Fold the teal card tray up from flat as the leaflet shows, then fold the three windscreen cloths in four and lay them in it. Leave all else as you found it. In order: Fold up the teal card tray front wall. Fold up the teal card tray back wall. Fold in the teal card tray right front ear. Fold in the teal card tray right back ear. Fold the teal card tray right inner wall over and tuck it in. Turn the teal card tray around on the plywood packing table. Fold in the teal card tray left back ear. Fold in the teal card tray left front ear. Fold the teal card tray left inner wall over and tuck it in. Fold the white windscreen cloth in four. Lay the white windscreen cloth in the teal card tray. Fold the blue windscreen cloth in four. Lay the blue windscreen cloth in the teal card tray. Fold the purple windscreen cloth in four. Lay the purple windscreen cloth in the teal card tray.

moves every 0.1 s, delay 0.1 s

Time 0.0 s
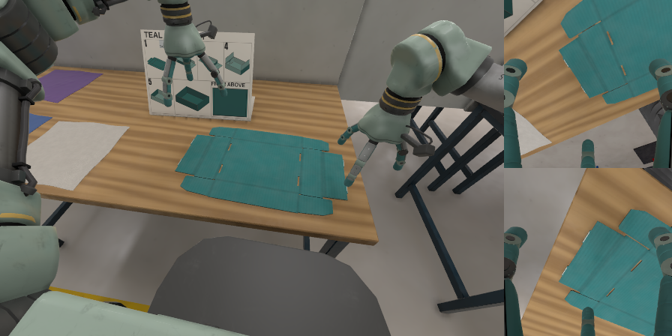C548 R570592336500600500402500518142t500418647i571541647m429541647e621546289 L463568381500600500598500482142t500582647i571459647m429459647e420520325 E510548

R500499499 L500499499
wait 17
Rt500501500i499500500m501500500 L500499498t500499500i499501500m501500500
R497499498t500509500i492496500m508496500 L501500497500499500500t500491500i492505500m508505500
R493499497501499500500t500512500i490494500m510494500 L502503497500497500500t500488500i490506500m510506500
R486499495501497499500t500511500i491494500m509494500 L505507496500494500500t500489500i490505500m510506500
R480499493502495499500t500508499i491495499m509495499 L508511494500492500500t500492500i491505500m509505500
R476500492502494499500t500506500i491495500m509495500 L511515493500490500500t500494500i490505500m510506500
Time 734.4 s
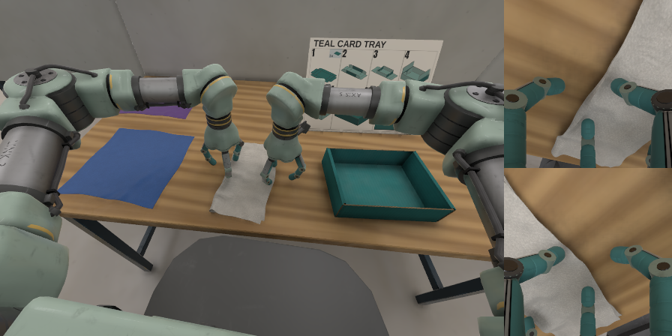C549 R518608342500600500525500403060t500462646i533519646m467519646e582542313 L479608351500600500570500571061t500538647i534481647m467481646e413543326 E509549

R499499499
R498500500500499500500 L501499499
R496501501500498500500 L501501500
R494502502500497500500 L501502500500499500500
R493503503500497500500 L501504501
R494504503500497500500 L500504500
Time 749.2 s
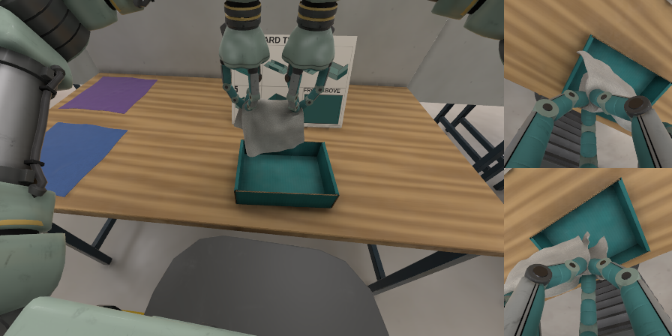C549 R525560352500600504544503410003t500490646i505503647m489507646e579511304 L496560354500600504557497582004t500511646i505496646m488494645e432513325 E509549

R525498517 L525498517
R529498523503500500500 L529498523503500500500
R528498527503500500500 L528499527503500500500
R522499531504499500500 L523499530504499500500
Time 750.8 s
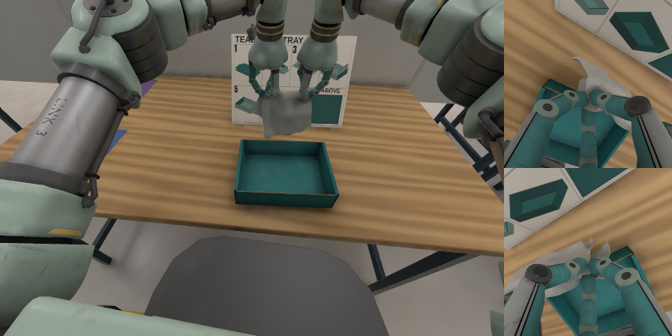C549 R538574383501599517545515412003t500490646i505503647m489507646e573523311 L509574384500598517556485581004t500511646i505496646m488494645e453524329 E509549

R498524469497500500500 L499524470497500500500
R498517462495500500500 L498516462495500500500
R498510459494500501500 L498510459494500500500
R498506458493500501500 L497506458493500500500
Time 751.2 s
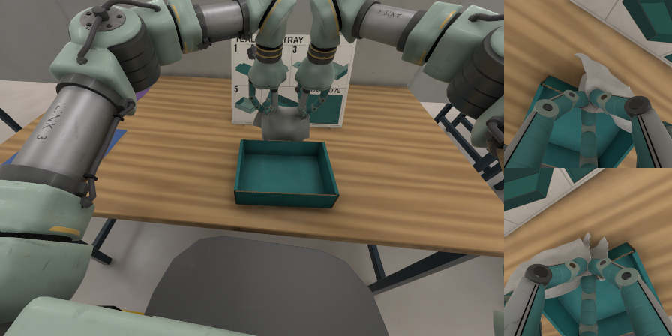C549 R538581374501599514545512411003t500490646i505503647m489507646e581525309 L508581376500599514557488582004t500511646i505496646m488494645e447526330 E509549

R498503458493500501500 L497504458492500500500
R498503458493500500500 L497503458492500500500e488507502
R498503458493500500500 L497504458493500500500
R498506460493500500500 L498506460494500500500
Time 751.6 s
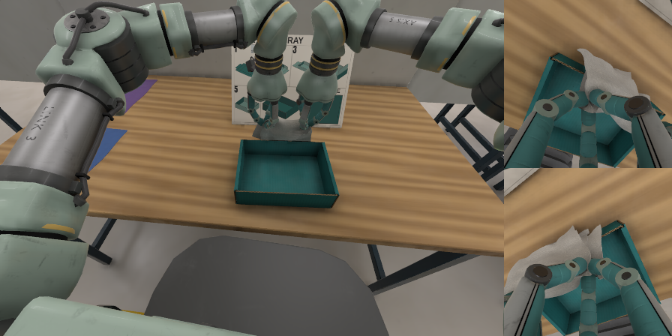C549 R537583362500600507545506411003t500490646i505503647m489507646e587525307 L508583364500600507557494582004t500511646i505496646m488494645e443527331 E509549

R498509463494500500500e514511497 L498509463495500500500
R498510470e511511498 L498510470496500500500
R499509477497500500500 L498509478
R499505486 L499505486498500500500
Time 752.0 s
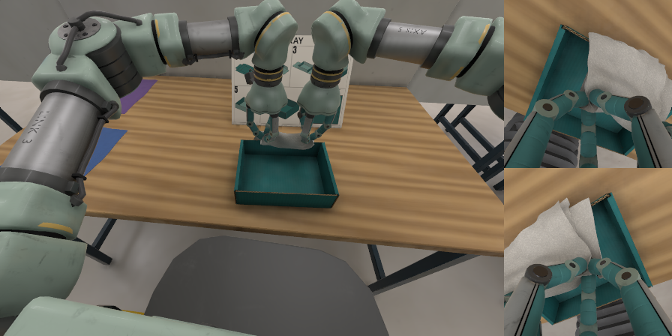C549 R537586352500600502545502411003t500490646i505503647m489507646e591527306 L507586353500600502557498582004t500511646i505496646m488494645e440530331 E509549

hold
R499500496
hold
hold
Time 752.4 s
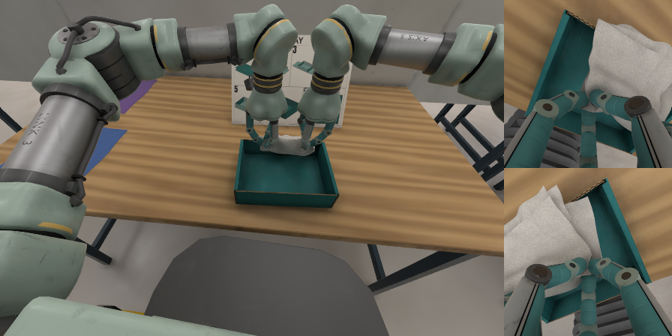C549 R537587350500600501545500410003t500490646i505503647m489507646e592527306 L507587351500600501557499582004t500511646i505496646m488494645e439530331 E509549

hold
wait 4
R499500497 L500500497
R499502494 L499502495
R499505490501500500500 L499506491501500500500
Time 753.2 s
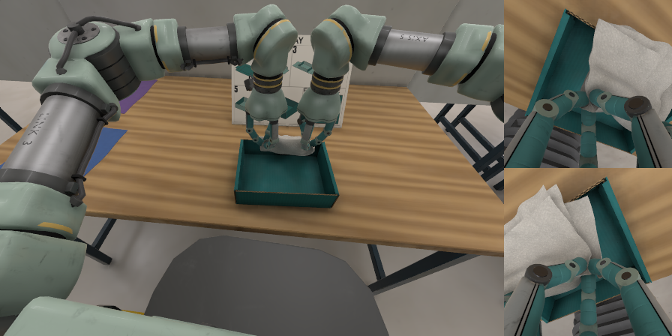C549 R536587349500600500545500410003t500490646i505503647m489507646e592527306 L507587351500600500557499582004t500511646i505496646m488494645e439531331 E509549

R499508487502500500500 L499509487502500500500
R499511484 L499511484503500500500
R499513483503500500500 L499513483503500500500
R499514483503500500500 L499514482503500500500
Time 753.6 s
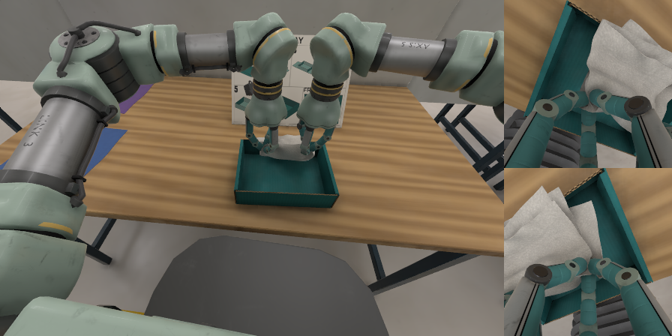C549 R536590346500600502545502411003t500490646i505503647m489507646e595529305 L507590348500600502557498582004t500511646i505496646m488494645e438533332 E509549

R499515483503500500500 L499515483
R499515484503500500500 L499516483502500500500
R499516484 L499516484503500500500
R499517484503500500500 L499516485503500500500
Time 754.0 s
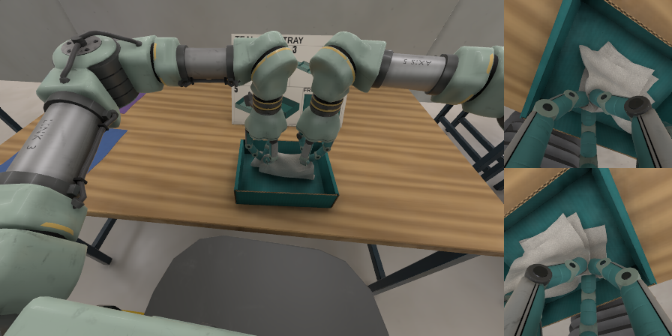C549 R536595341500600505544504411003t500490646i505503647m489507646e597533304 L507595343500600505557496582004t500511646i505496646m488494645e437536332 E509549

R498517485503500500500 L499517485503500500500
R499517486503500500500 L499517486503500500500
R499516488503500500500 L499517487503500500500
R499514490503500500500 L499513490503500500500
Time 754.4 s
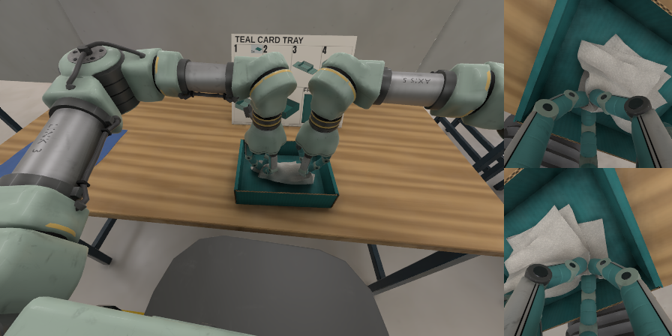C549 R536600337500600508544507411003t500490646i505503647m489507646e599536304 L506600339500600508557493582004t500511646i505496646m488494645e436539333 E509549

R499510492 L499510492
hold
hold
hold
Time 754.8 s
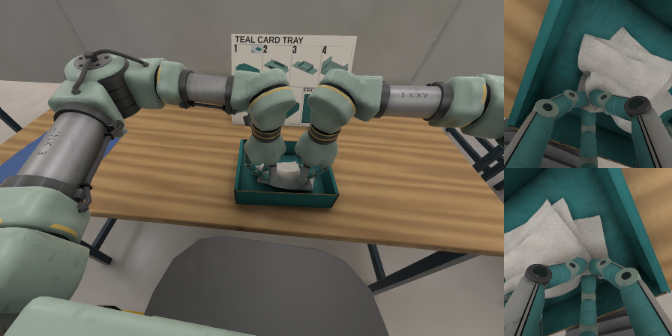C549 R535603335500599510544509411003t500490646i505503647m489507646e600538303 L506603337500599510557492582004t500511646i505496646m488494645e436541333 E509549

hold
hold
R500495500 L500495500
R500490502 L500490502
R500480505499500500500 L500480505499500500500
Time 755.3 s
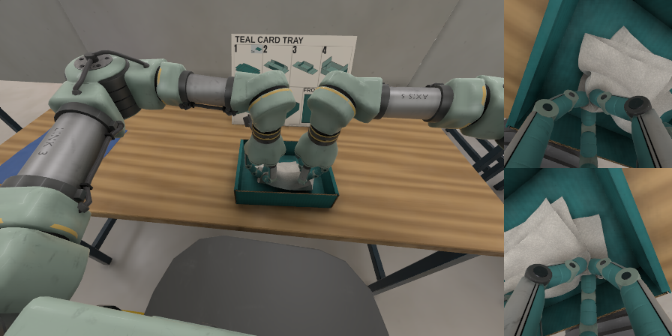C549 R536603335500599510544509411003t500490646i505503647m489507646e600538303 L506603337500599510557492582004t500511646i505496646m488494645e436540333 E509549

R500471508498500500500 L500471508498500500500
R500464512497500500500 L500464511497500500500
R500460514496500500500 L500460513496500500500
R500458515 L500459515
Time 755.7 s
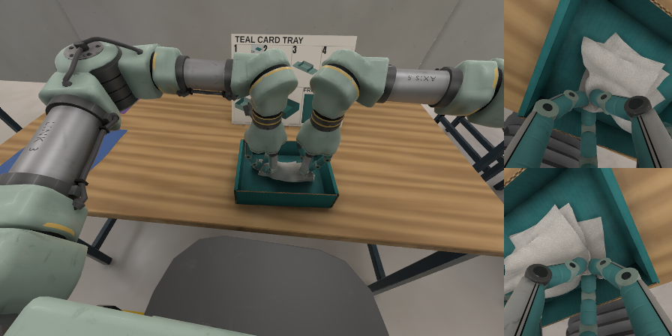C549 R536594339500600508544507411003t500490646i505503647m489507646e598532303 L506594340500600508557494582004t500511646i505496646m488494645e436534332 E509549

R500458515 L500458516
R500457515499500500500 L501457516
R500456516 L501456515
R501457516 L501457516
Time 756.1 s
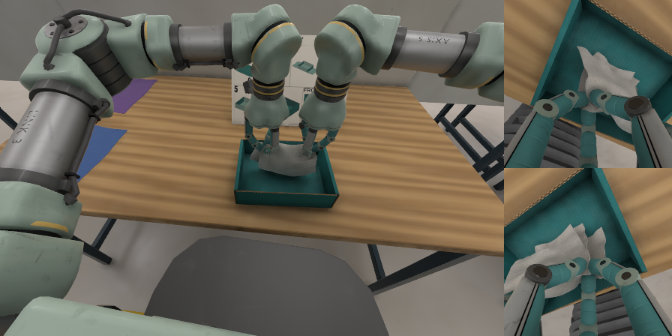C549 R536582343500600506544505411003t500490646i505503647m489507646e595524303 L507582345500600506557495582004t500511646i505496646m488494645e438526330 E509549

R501458518 L501459518
R501462520 L501462520
R501466523 L500466523
R501471526501500500500 L500470526501500500500
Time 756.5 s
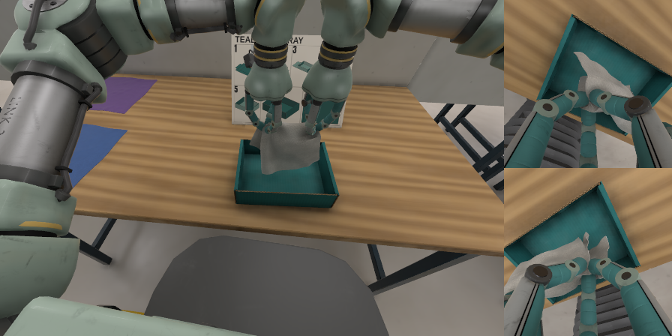C549 R536570350500600505544505411003t500490646i505503647m489507646e591517302 L507570351500600506557495582004t500511646i505496646m488494645e440518328 E509549

R501474530502500500500 L501474530502500500500
R501477533503500500500 L501477533503500500500
R501480535 L501480535
R501485530503500500500 L501485530503500499500
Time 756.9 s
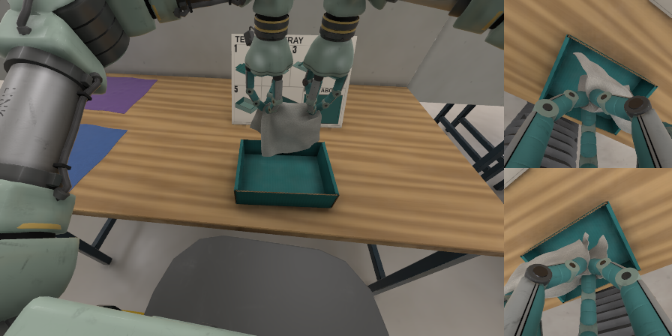C549 R537563359500600507544506411003t500490646i505503647m489507646e584513303 L508563361500600507557494582004t500511646i505496646m488494645e445514326 E509549

R501490523 L501490524
R501494514 L500494514
hold
hold
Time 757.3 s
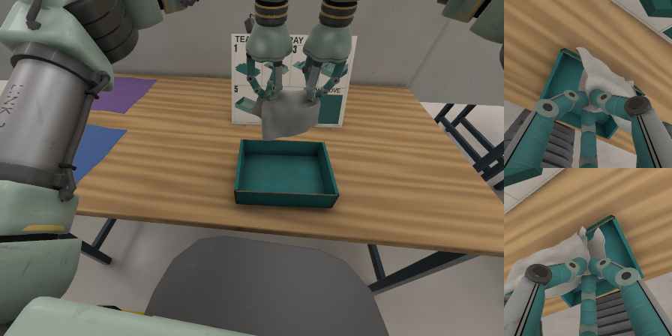C549 R537561365500600509544508411003t500490646i505503647m489507646e580512305 L508561367501600509556492582004t500511646i505496646m488494645e448513326 E509549

R500498499 L500498499
hold
hold
hold
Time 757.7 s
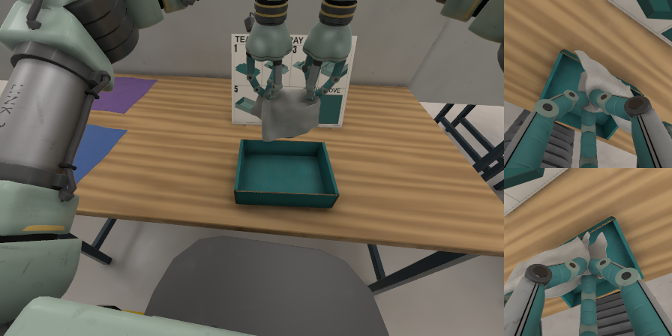C549 R537561366500600509544508411003t500490646i505503647m489507646e580512305 L508561367501600509557492582004t500511646i505496646m488494645e448513326 E509549

Li496503496
Li506498500
hold
Li506498500
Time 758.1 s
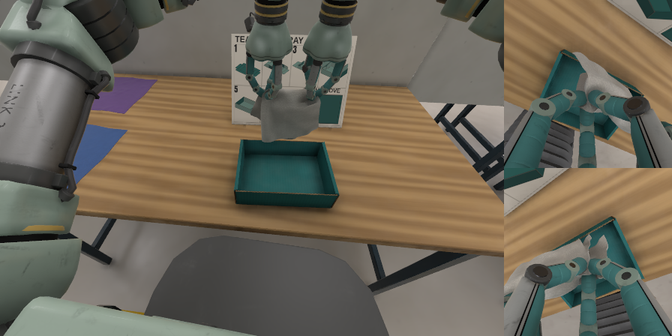C549 R537561366500600509544508411003t500490646i505503647m489507646e580512305 L508561367501600509556492582005t500507645i510493647m491491645e448513326 E509549

Li505498499
Li505497500
Li505497499
Li505496499
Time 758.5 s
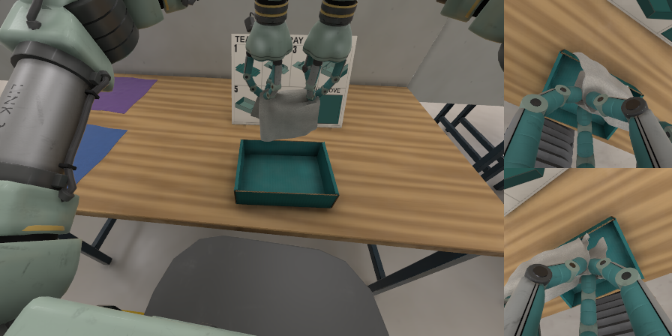C549 R537561366500600509544508411003t500490646i505503647m489507646e580512305 L508561367501600509556492582007t500506644i516492646m493490644e448513326 E509549

Li505496500
Li507495501
Li508495501
Li507495501
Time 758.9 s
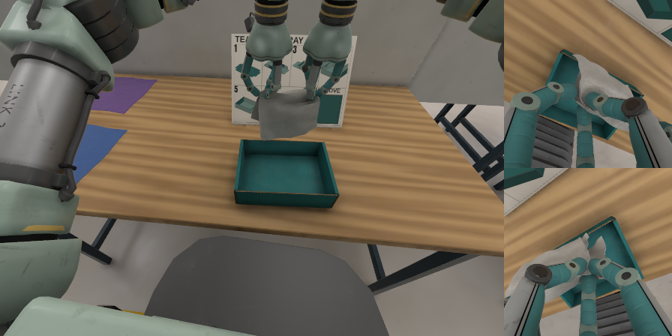C549 R537561366500600509544508411003t500490646i505503647m489507646e580512305 L508561367501600509556492582013t500505644i523487646m493491644e448513326 E509549

hold
hold
hold
Ri494496495
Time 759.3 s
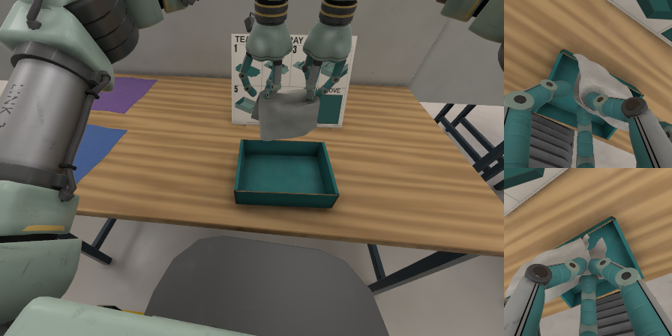C549 R537561366500600509544508411003t500490646i505503647m489507646e580512305 L508561367501600509556492582016t500505644i527484647m493491644e448513326 E509549

Ri505503500
hold
Ri506502500
Ri505503500
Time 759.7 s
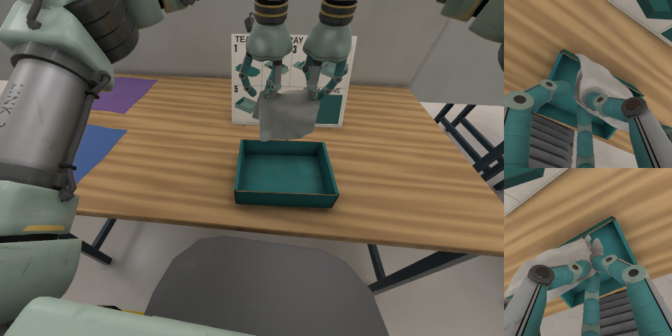C549 R537561366500600509544508411004t500495644i512507648m495510644e580512305 L508561367501600509556492582016t500505644i527484647m493491644e448513326 E509549

Ri505503499m516484486
Ri505503499
Ri505503499
Ri505503499
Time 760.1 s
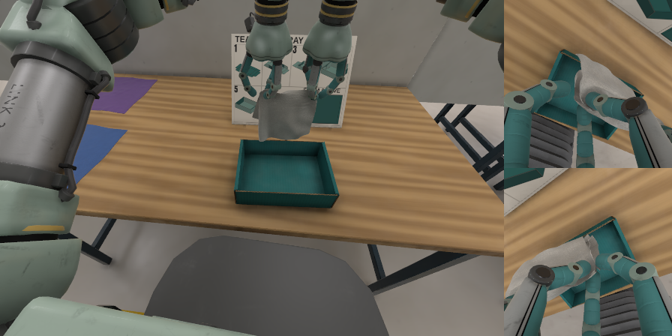C549 R537561366500600509544508411008t500495644i517510647m495510644e580512305 L508561367501600509556492582016t500505644i527484647m493491644e448513326 E509549

Ri505503499
Ri506503499
Ri507504500
hold
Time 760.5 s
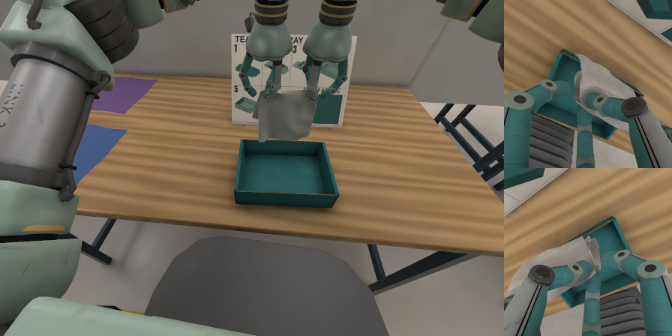C549 R537561366500600509544508411013t500495644i524514646m495510644e580512305 L508561367501600509556492582016t500505644i527484647m493491644e448513326 E509549

Ri504502501
hold
hold
hold
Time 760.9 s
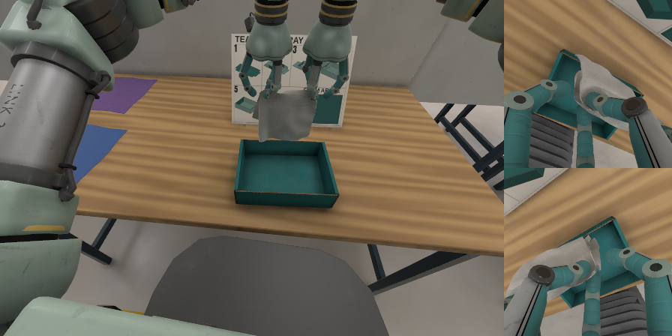C549 R537561366500600509544508411016t500495644i527516647m495510644e580512305 L508561367501600509556492582016t500505644i527484647m493491644e448513326 E509549

hold
hold
hold
hold
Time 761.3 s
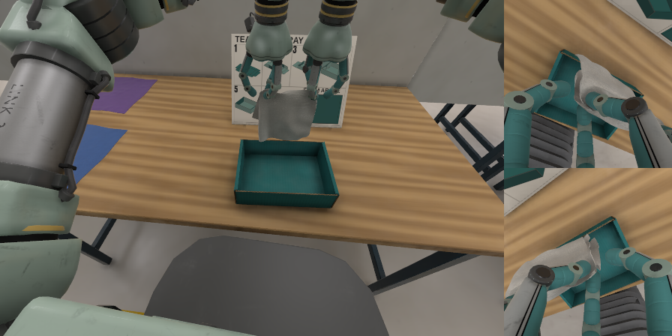C549 R537561366500600509544508411016t500495644i527516647m495510644e580512305 L508561367501600509556492582016t500505644i527484647m493491644e448513326 E509549

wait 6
R500499504 L500499504
R500499511501500499500 L500500511501500500500
R501501523503500499500 L501501523503500500500
R501503532505500499500 L501503532505500500500
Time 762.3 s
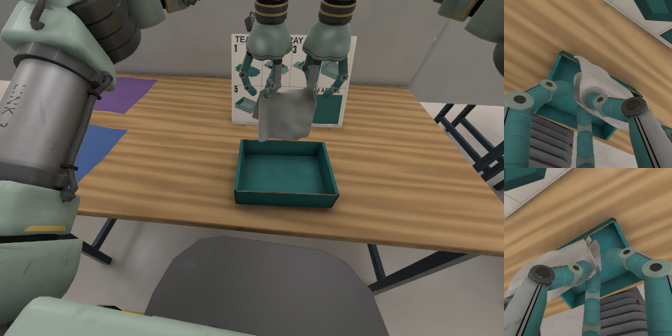C549 R537561368500600510544508411016t500495644i527516647m495510644e577512306 L508561370501600510556492582016t500505644i527484647m493491644e449513326 E509549

R502506536506500500500 L501506536506500500500
R502510534506500500500 L501509534506500500500
R502514527505500500500 L501515527505500500500
R501520519504500500500 L500520519504500500500
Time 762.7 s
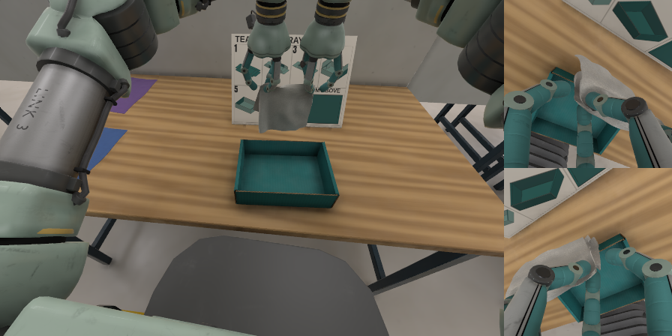C549 R538563379501599515544513411016t500495644i527516647m495510644e571516309 L509564381501599515556487582016t500505644i527484647m493491644e455516327 E509549

R501528512 L500528512503500500500
R500535506502500500500 L500535506
R500537498 L499537498500500500500
R500535489499500500500 L499535490499500500500
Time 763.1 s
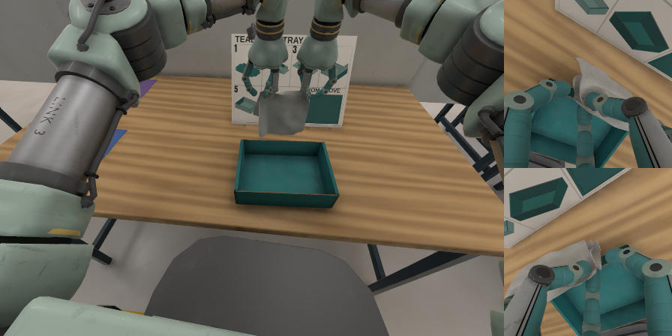C549 R538573383501599517544515412016t500495644i527516647m495510644e572522311 L509573384501598517556485581016t500505644i527484647m493491644e454522329 E509549

R499528477498500500500 L499528478498500500500
R498522467496500500500 L498522468497500500500e481516506
R498514461495500500500 L497514461495500500500
R498508458494500500500 L497509458494500500500
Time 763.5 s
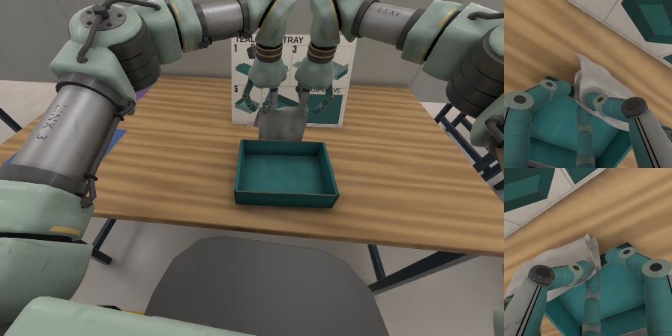C549 R538581375501599514544512411016t500495644i527516647m495510644e579525309 L508581377501599515556488582016t500505644i527484647m493491644e448526330 E509549

R498504457493500500500 L497505457493500500500
R498503457492500501500e518503494 L497503457492500501500
R498503459493500501500e516504495 L497503458492500501500
R498504460493500501500e516506495 L498504460493500501500
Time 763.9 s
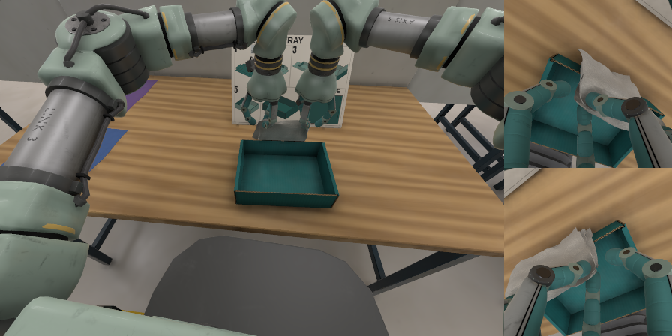C549 R537583363500600507544506411016t500495644i527516647m495510644e586525307 L508583364500600507556494582016t500505644i527484647m493491644e443527331 E509549

R498507463494500500500 L498506463494500500500
R498509465495500500500 L498509465495500500500
R498512468 L498512469
R498514471 L498514471
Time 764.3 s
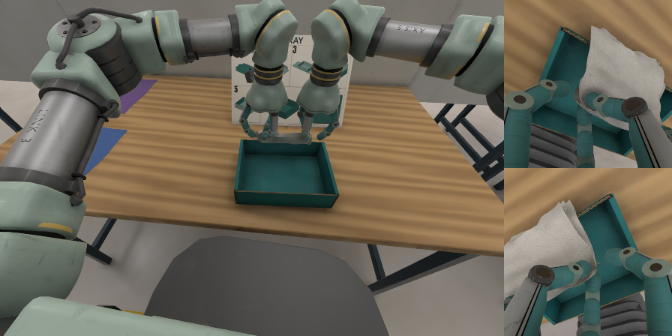C549 R536585352500600502544502410016t500495644i527516647m495510644e590526306 L507586354500600502556498583016t500505644i527484647m493491644e440529331 E509549

R499515475500500500500 L498515475500500500500
R499516477501500500500 L498515477502500500500
R499516479502500500500 L498516479
R499515481503500500500 L499516481503500500500
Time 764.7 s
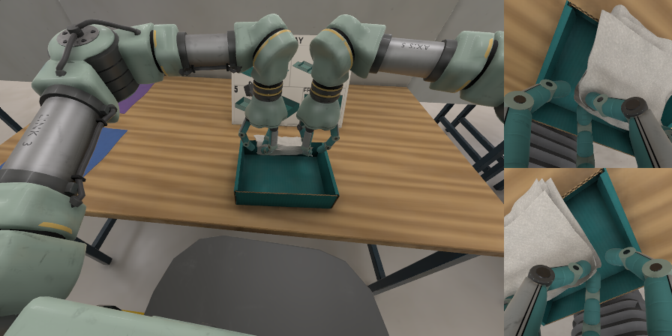C549 R536590345500600503544502410016t500495644i527516647m495510644e594529305 L507591347500600503556498583016t500505644i527484647m493491644e438532332 E509549

R499515482 L499516482
R499515483503500500500 L499515483503500500500
R499516484503500500500 L499516484503500500500
R499516485503500500500 L499515485503500500500
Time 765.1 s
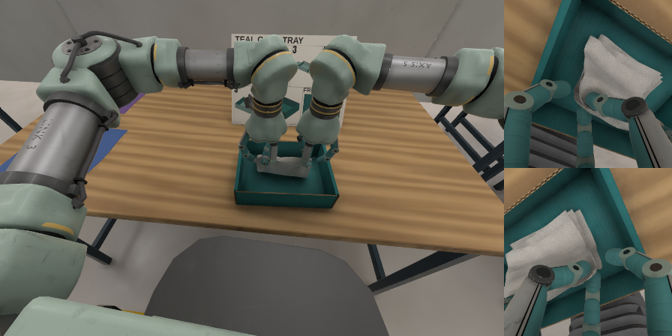C549 R536595340500600506544505410016t500495644i527516647m495510644e597532304 L507596342500600506557496582016t500505644i527484647m493491644e437535332 E509549

R499516485503500500500 L499515486504500499500
R499514487504500500500 L499514486
R499511489 L499512489503500499500
R499508492 L499508492502500500500
